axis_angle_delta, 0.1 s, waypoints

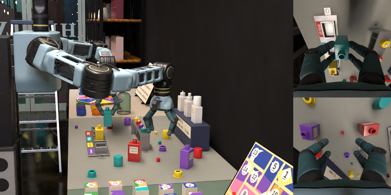R 496 -256 123, -1 0 -100, -87 50 1, 63, tips 19 -40 131, 19 39 131, -19 39 131, -19 -39 131. L 327 87 117, 1 1 -100, 100 -4 1, 28, tips 19 21 130, 19 -23 131, -19 -23 131, -19 21 130. Base. Camera 183 -1659 523, 18 97 -19, 98 -18 2

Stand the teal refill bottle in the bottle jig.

right position: 6.1 -5.8 -0.8; rotation: -0.13 -0.13 -0.98 3.8; gripper: 6.3; thumb: 0.0 0.0 0.0; index: 0.0 0.0 0.0; middle: 0.0 0.1 0.0; ring: 0.0 0.0 0.0
left position: -4.4 -4.8 -0.3; rotation: -0.16 0.23 0.96 2.6; gripper: 1.4; thumb: 0.0 -1.6 -0.6; index: 0.0 2.6 -1.0; middle: 0.0 2.6 -1.0; ring: 0.0 -2.4 -1.0
base: 0.0 0.0 0.0
